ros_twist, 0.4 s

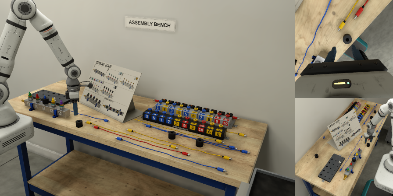R 361 -203 87, 0 1 -100, -75 -66 0, 50. Base. Camera -716 -1198 741, 82 43 -38, 47 -88 1

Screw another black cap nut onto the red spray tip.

twist: {linear: {x: -0.007, y: -0.028, z: -0.055}, angular: {x: 0.01, y: -0.01, z: 0.40}}
gripper: {position: 0.050}
cmd_vel: {linear: {x: 0.000, y: 0.000}, angular: {z: 0.000}}
